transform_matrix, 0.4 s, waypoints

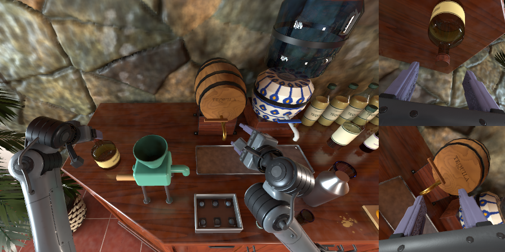R 536 -266 1320, 91 -3 -41, 35 -44 82, 56. L 718 250 1252, 61 0 -79, -1 100 0, 75. Base. Head -14 46. Camera 238 -20 1726, 67 -17 -72, -25 -97 0
right matrix: 0.203 0.353 0.913 0.536 0.896 -0.444 -0.027 -0.266 0.395 0.824 -0.406 1.320; gripper: 0.056
left matrix: -0.794 -0.005 0.608 0.718 -0.006 1.000 0.000 0.250 -0.608 -0.004 -0.794 1.252; gripper: 0.075
base: 0.000 0.000 0.000
head: -0.248 0.801

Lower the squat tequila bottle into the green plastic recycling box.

right matrix: 0.203 0.353 0.913 0.536 0.896 -0.444 -0.027 -0.265 0.396 0.824 -0.406 1.320
left matrix: -0.797 0.003 0.605 0.753 0.002 1.000 -0.003 0.253 -0.605 -0.002 -0.797 1.210; gripper: 0.065
head: -0.246 0.804
